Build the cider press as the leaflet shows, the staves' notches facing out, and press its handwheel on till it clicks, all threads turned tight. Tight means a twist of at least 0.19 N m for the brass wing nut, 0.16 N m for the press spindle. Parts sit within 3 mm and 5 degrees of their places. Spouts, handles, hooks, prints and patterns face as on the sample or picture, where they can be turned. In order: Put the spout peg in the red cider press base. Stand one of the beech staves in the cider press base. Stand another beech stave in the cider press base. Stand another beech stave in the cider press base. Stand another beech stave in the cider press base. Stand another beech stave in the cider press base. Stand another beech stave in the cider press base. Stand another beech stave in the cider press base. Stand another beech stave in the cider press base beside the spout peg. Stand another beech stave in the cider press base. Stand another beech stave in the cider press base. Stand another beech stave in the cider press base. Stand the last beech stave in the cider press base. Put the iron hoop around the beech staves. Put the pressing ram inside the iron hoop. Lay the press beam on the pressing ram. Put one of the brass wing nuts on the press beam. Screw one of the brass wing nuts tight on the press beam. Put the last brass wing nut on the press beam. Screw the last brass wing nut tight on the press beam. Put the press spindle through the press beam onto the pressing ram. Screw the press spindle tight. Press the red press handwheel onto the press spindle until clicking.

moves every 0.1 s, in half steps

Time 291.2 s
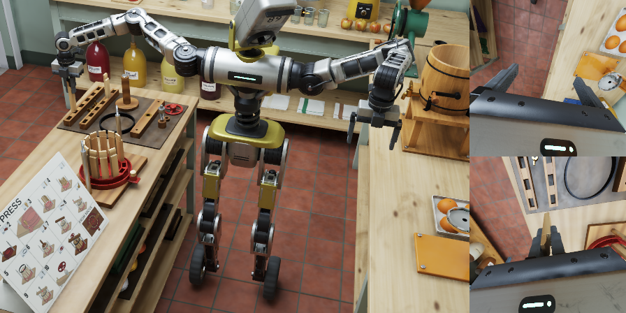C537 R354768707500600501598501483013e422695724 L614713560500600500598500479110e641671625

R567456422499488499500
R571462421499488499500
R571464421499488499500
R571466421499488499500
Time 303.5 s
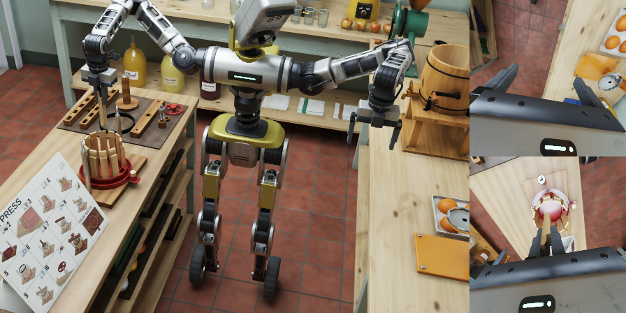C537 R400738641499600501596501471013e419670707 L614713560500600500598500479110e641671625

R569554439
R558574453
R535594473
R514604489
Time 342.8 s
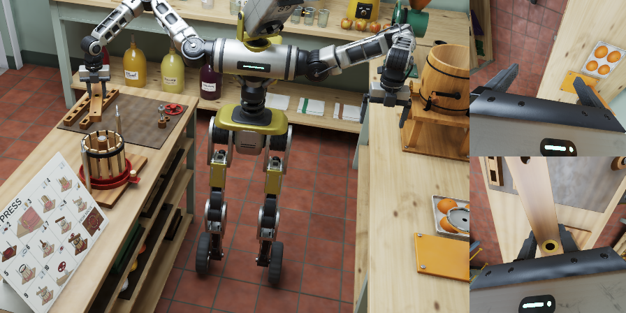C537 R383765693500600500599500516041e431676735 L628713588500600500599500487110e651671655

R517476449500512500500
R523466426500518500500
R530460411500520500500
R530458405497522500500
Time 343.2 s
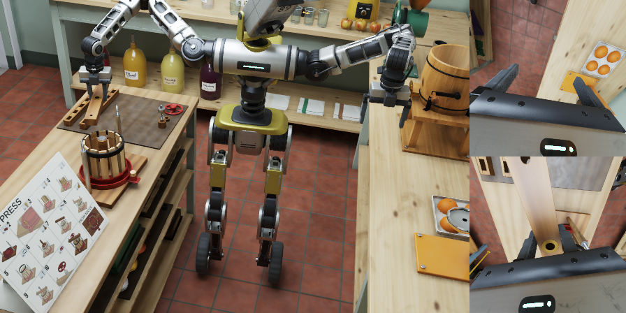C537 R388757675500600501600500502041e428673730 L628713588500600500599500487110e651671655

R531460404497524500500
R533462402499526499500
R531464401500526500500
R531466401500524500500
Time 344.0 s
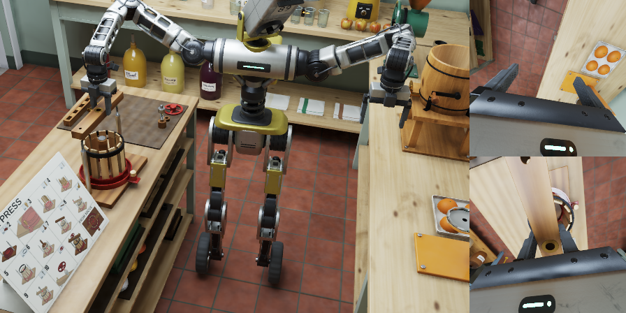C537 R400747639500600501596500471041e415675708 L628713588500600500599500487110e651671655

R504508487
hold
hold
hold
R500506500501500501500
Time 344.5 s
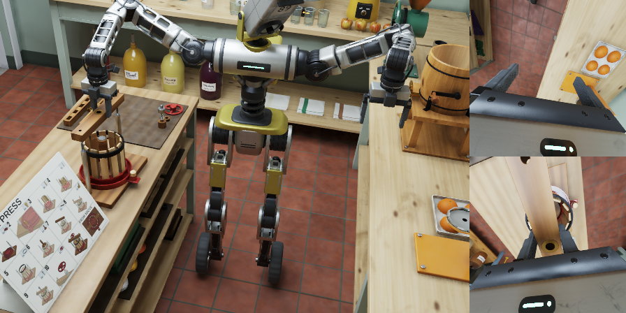C537 R400749638500600500595500470041e414676707 L628713588500600500599500487110e651671655

R501514499
R501518499
R500520500500498500500
R500520500
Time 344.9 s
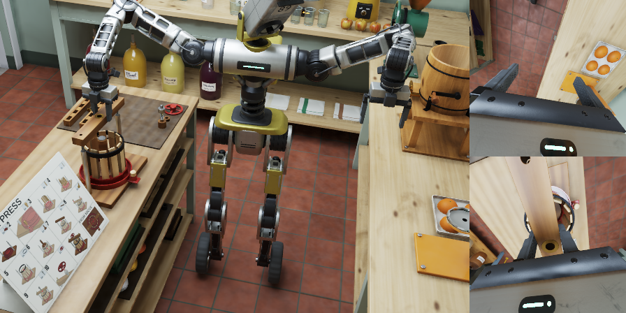C537 R400753638500600501596500471041e413678706 L628713588500600500599500487110e651671655

R500516500
hold
R500500500
hold
hold
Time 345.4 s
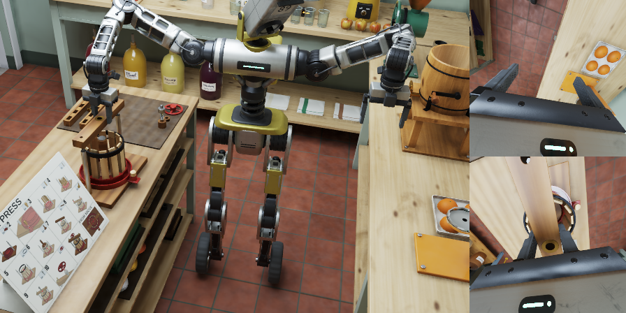C537 R400755638500600501596500471041e412678705 L628713588500600500599500487110e651671655

R500514500e500498494
R500528500
R501534501
R501532499500500500515
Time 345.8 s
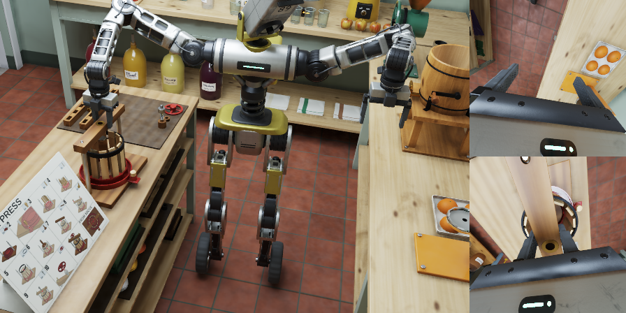C537 R400761638500600501596500471041e412679704 L628713588500600500599500487110e651671655

R501518499
hold
hold
hold
hold
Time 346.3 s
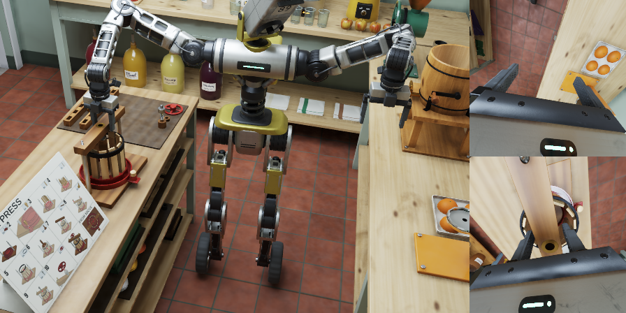C537 R400762638500600501596500471056e411680703 L628713588500600500599500487110e651671655

R500488500
R499470501500502500500
R496450513500510500500
R489440528500518500500
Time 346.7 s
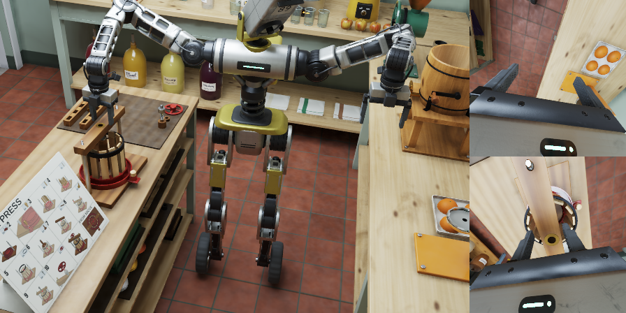C537 R400755639500600501594501466056e413677705 L628713588500600500599500487110e651671655

R477456559500526500500
R467478586500532500500
R465500598500536500500
R463512596500538500493
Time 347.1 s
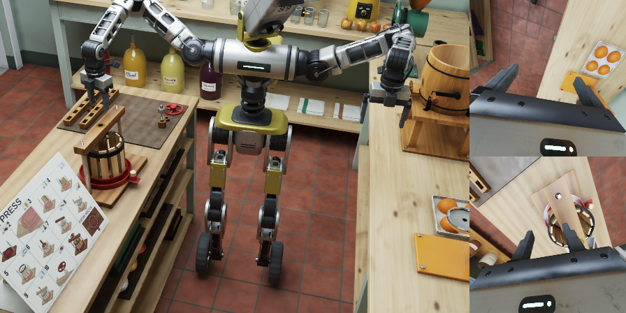C537 R394751655500600500585500447056e421670716 L628713588500600500599500487110e651671655

R463520593500538500500
R465524592500538500500
R466528590500538500500e521492524
R466530588501538499500
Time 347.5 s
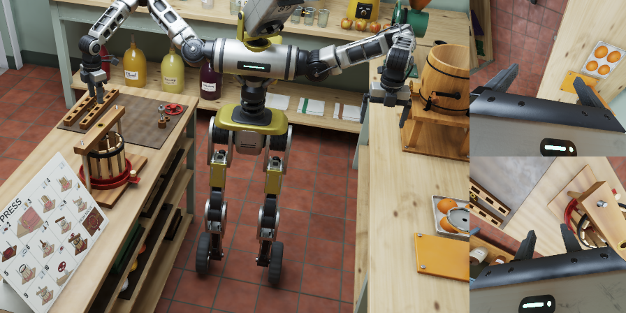C537 R387756675500600500567500425049e428668724 L628713588500600500599500487110e651671655

R466532585503538500500
R467534583501538501500
R469536582500538500500
R469536582500538500500
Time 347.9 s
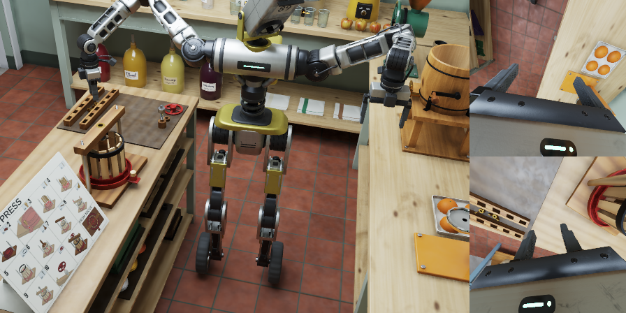C537 R380763693501600500542500409049e429670728 L628713588500600500599500487110e651671655

R469538582501538501500
R470540581501538501500
R469544579500538500500
R469546579500538500500
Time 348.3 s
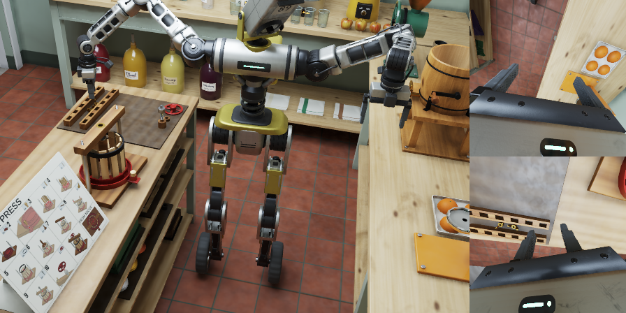C537 R372773713501600500511500401049e428675731 L628713588500600500599500487110e651671655

R469548579501536501500
R470548578501536501500
R470552578500538500500
R470556578500538500500
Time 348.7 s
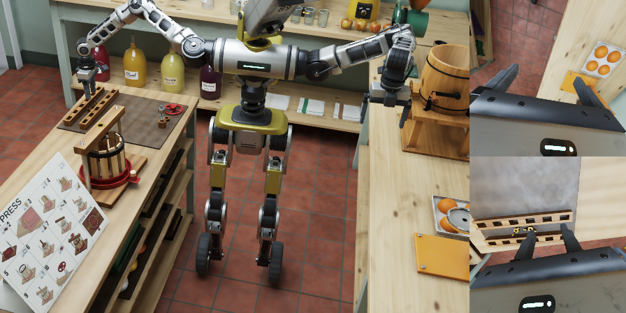C537 R366783728501600500487500401049e424685733 L628713588500600500599500487110e651671655

R470562578500538500500
R470568575501538501500e483588506
R475574565501534501500e489600506
R482574552501530499500e492602497 Le499498499
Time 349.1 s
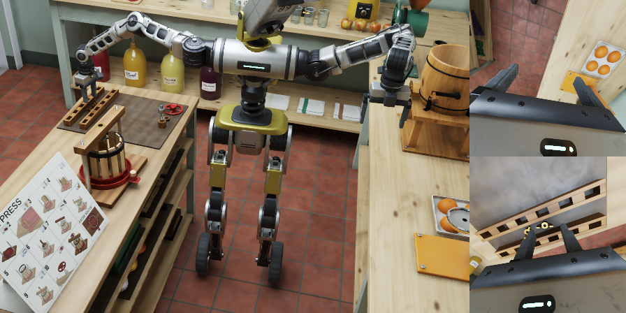C537 R360797743500600500460500408049e421704734 L628713588500600500599500487110e651671655

R489558531501524499500e496580490
R494540511501514501500e501550496
R499518504501506501500e503524500
R500506503
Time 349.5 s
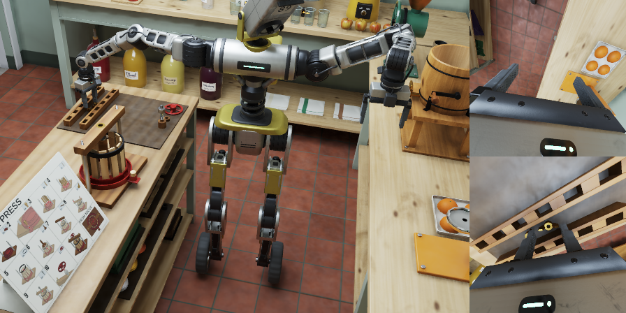C537 R359807748500600500449500414049e420717733 L628713588500600500599500487110e651671655

hold
hold
R500508497
R500516497
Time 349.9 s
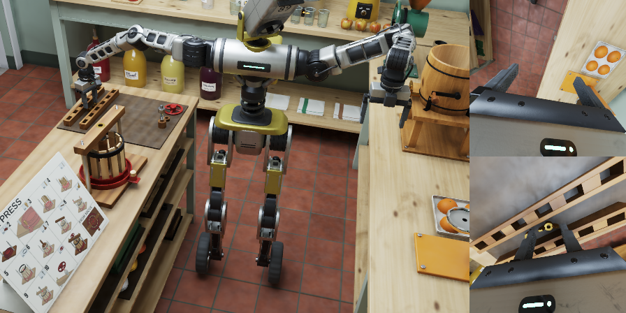C537 R359808747500600500449500414049e420717733 L628713588500600500599500487110e651671655

R499526499e503530494
R499530499e504538493
R500528500e506534492
R500520500e504526493
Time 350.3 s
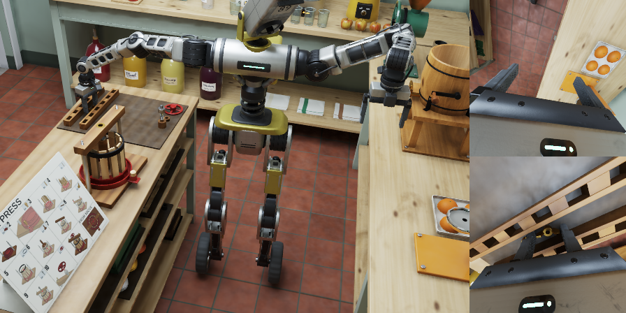C537 R359813747500600500449500414049e420724732 L628713588500600500599500487110e651671655

R500512500
hold
hold
R500500500500500500460
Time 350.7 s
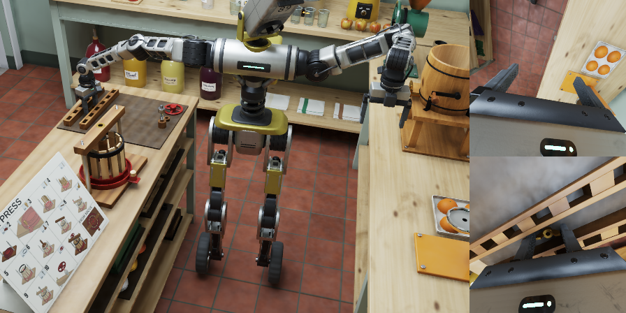C537 R359814747500600500449500414048e421727731 L628713588500600500599500487110e651671655

R500500500500500500460
R500500500500500500460
R500500500500500500490
R500498500500500500490
R500486500500498500490
R501470496500494500500e511474523
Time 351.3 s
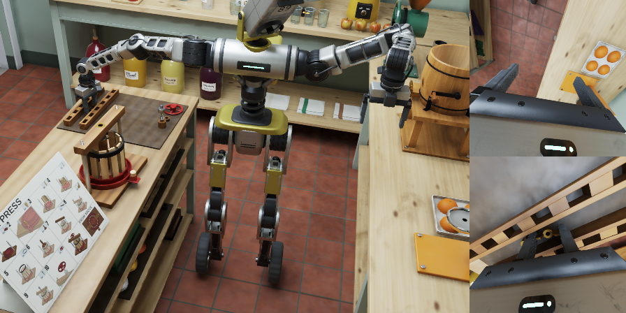C537 R359813747500600500450500413043e421725732 L628713588500600500599500487110e651671655

R503444486500482500500e523456537
R503420475500472500500e523440540
R506412458500466500500e521426533
R509416443500462500500e514422523
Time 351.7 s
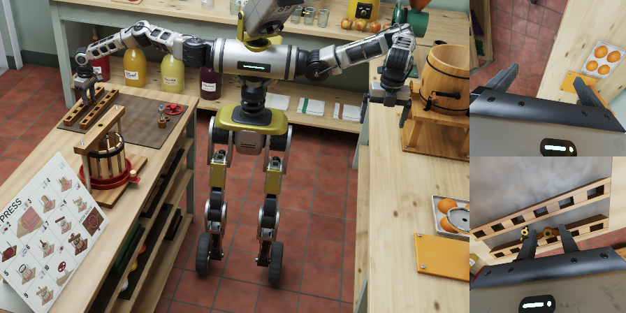C537 R359798742500600501467501406043e425713739 L628713588500600500599500487110e651671655

R510424434500462500500e510428510
R511432429499462499500e510442504
R513438425499462499500
R511440424499462499500
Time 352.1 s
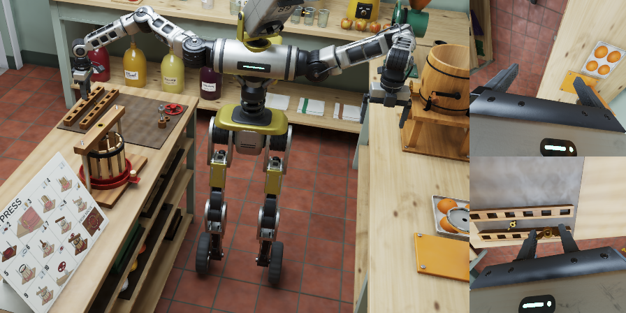C537 R362783727500600501495501400043e427700741 L628713588500600500599500487110e651671655

R511442421500462500500
R511446418500462500500
R513450417499464499500
R513454419499468499500
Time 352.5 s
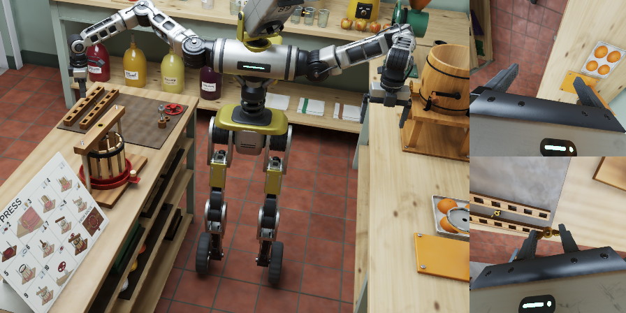C537 R364771709500600500523500403043e426693738 L628713588500600500599500487110e650671655

R510466439500476500500
R506480463500486500500
R501492484
R500498494499498499500
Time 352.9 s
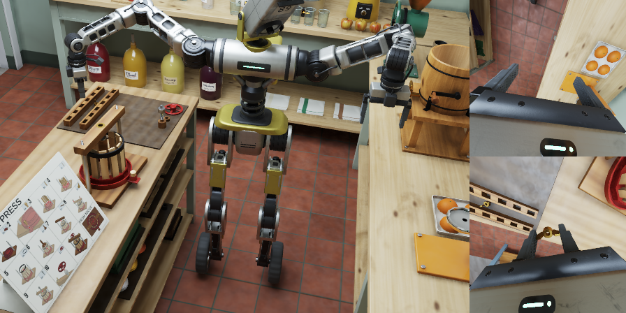C537 R366766700500600501535501406043e425691736 L628713588500600500599500487110e651671655

hold
hold
B500500501
B500500509
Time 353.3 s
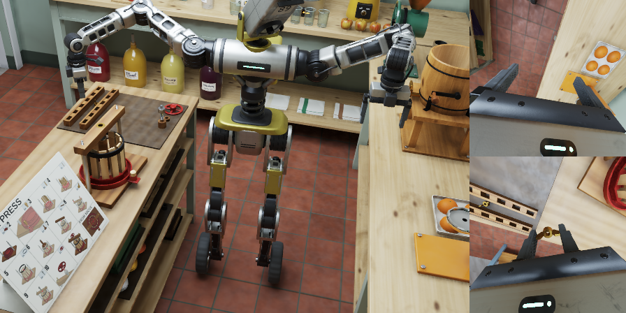C537 R366766699500600500535500406043e425692736 L628713588500600500599500488110e651671655

B500500524
R501500499 L501500501 B500500541
B500500554
R500500497 B500500563
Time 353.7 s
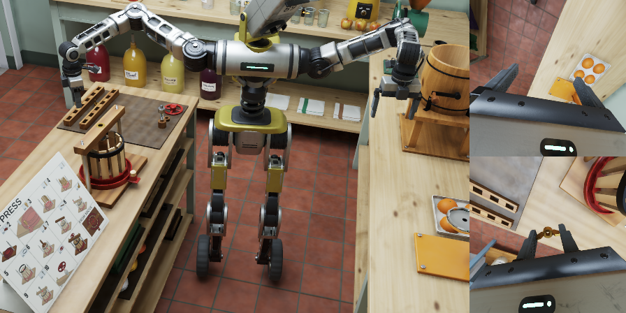C537 R366766677500600500547500412043e421692724 L641713601500600500600500501110e654671668

L501500501 B500500567
B500500566
R500498500 B500500559
R500498500499500501500 B500500547
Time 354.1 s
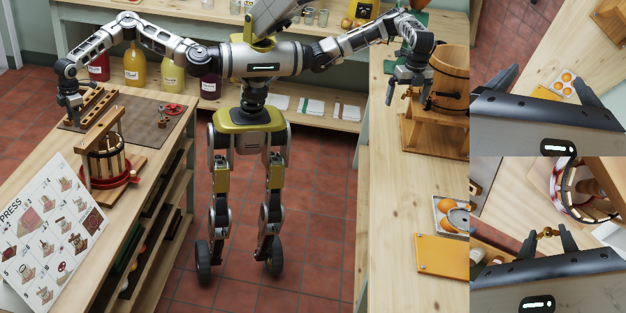C537 R372766645500600500563500422043e416692701 L657713623500600500598500519110e657672692

B500500532
R500500503 L499500499 B500500515
R499502504 L499500496
hold
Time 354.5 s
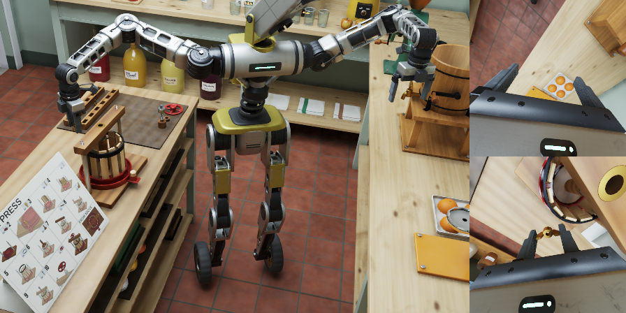C537 R374766639500600500566500425043e416692694 L659713628500600500597500523110e656671699

hold
hold
hold
R501488499500496500500
R501474496500490500500
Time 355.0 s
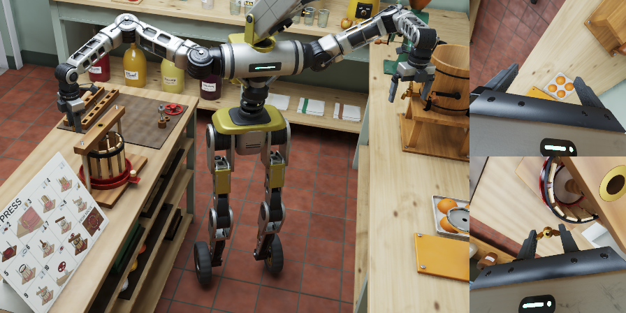C537 R374766639500600500566500425043e417691695 L659713628500600500597500523110e656671699

R507454484500482500500
R514440472500474500500
R521440456500468500500
R525446443500466500500
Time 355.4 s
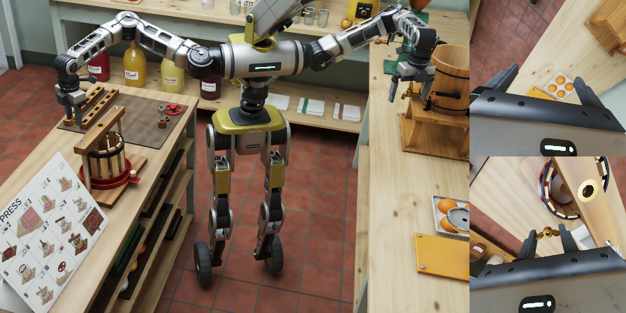C537 R376755635500600500577500436043e417689693 L659713628500600500597500523110e656671699

R530458434501466499500
R531468429501466499500
R533478425500464500500
R534486424500464500500
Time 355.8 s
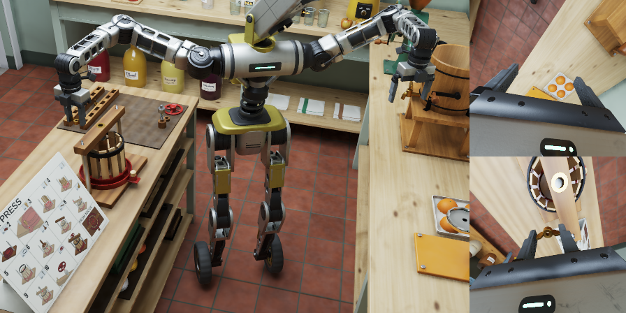C537 R382746620500600500591500458043e414689684 L659713628500600500597500523110e656671699

R534500426500468500500
R530514434500472500500
R518522456500478500500
R507522479499486501500
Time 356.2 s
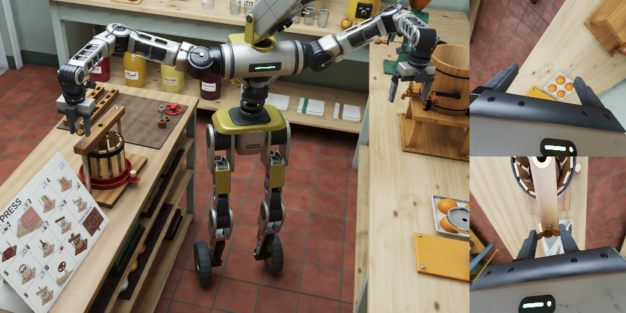C537 R389748605500600501598500482043e411692673 L659713628500600500597500523110e656671699

R503514494
hold
hold
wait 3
R499500501
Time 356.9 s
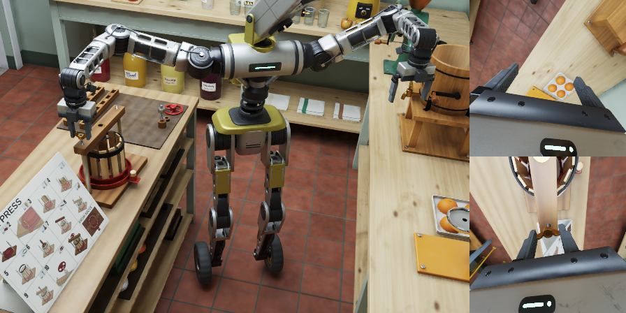C537 R390750604500600500599500484043e411692673 L659713628500600500597500523110e656671699

hold
hold
hold
R501510499
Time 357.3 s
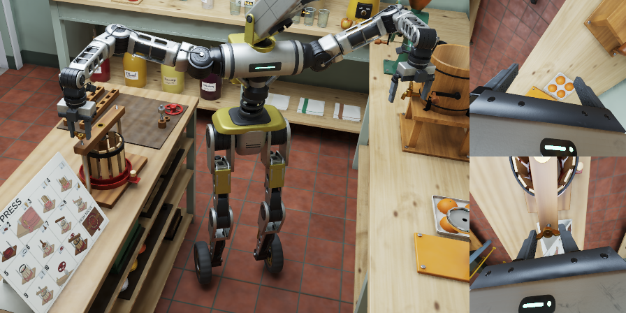C537 R390750604500600500599500484043e411692673 L659713628500600500597500523110e656671699

R501522499
R501526499
R500522500
R500514500
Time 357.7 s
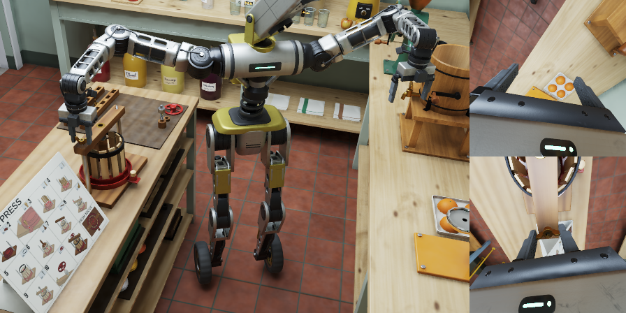C537 R390755604500600500599500484043e411693673 L659713628500600500597500523110e656671699

hold
hold
R500504500500538500500
R500504500500578500500
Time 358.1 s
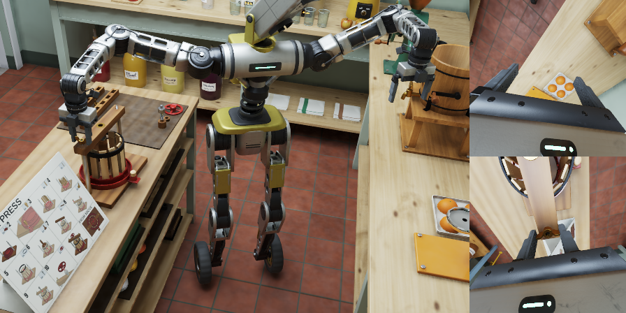C537 R390755604500600500597500474043e411693673 L659713628500600500597500523110e656671699

R499504499500594500500
R499504499500594500500
R497504500500594500500
R497506500500588500511
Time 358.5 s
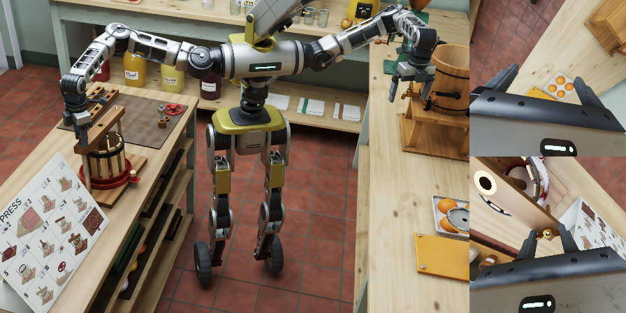C537 R390755604500600500552500414043e411691672 L659713628500600500597500523110e656671699

R497504500500556500500
R497504500500522500500
R500500500
R499496499
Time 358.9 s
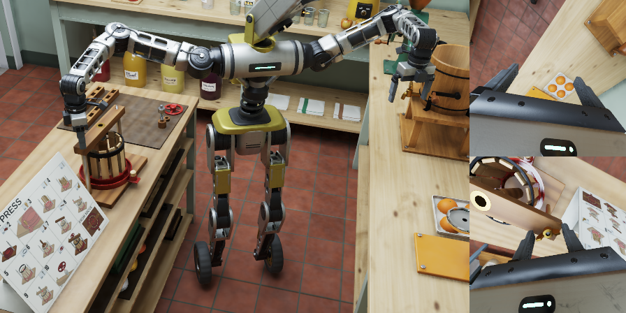C537 R390755604500600501536501407054e411691672 L659713628500600500597500523110e656671699

R489486492499490499500
R480476483499480499500
R492482475500476500500
R511494475500476500500
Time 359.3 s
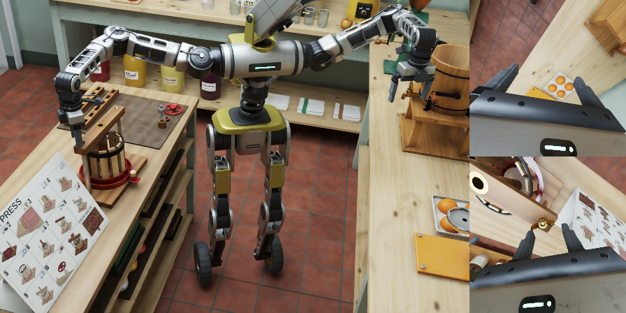C537 R388752600501600500549500413054e411692669 L659713628500600500597500523110e656671699

R528500497500476500500
R537500523499476501500e503492534
R545500523500476500500
R549500504500476500500
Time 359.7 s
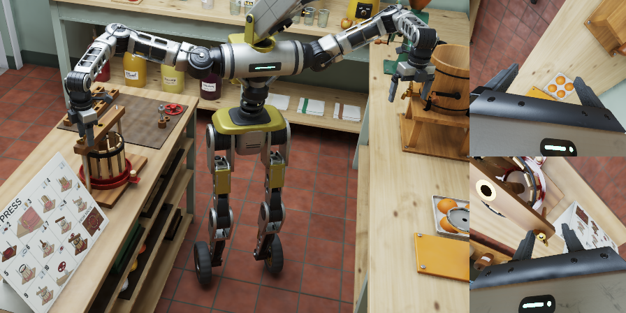C537 R396752602500600500564500423054e411691672 L659713628500600500597500523110e656671699

R540500480500476500500
R524500465500476500500
R501502459501476499500
R479502467501476499500
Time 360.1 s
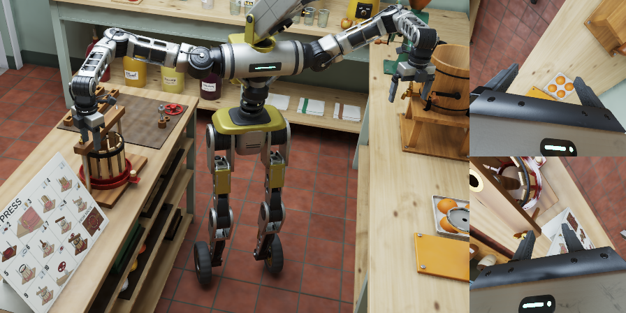C537 R399752596500600500576500436054e411694668 L659713628500600500597500523110e656671699

R465502487499476499500
R459500510499476501500
R469500531499476501500
R483500545500476500500
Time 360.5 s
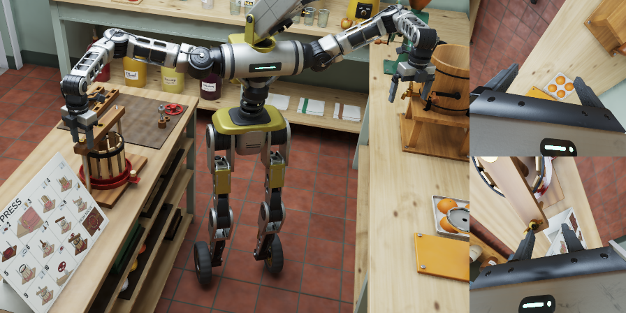C537 R392752599500600500587500451054e411694667 L659713628500600500597500523110e656671699

R507500550500476500500
R527500544501476501500
R541500524501476501500
R547500501500476500500
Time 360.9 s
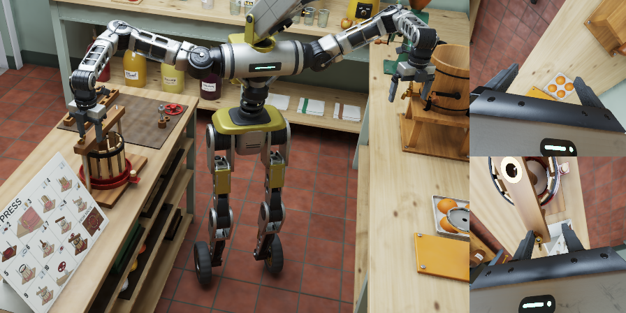C537 R398752606500600500594500467054e412690676 L659713628500600500597500523110e656671699

R535500479500476500500
R521500465500476497500
R497502463501476499500
R476502470500476500500
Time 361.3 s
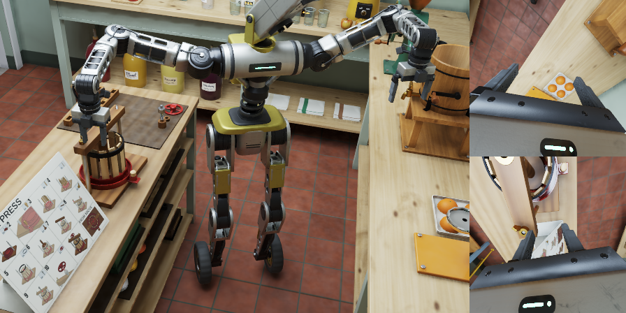C537 R401752599500600500599500485054e411692671 L659713628500600500597500523110e656671699

R460502491500476500500
R456500513500476500500
R466500534499476501500
R482500549500476500500
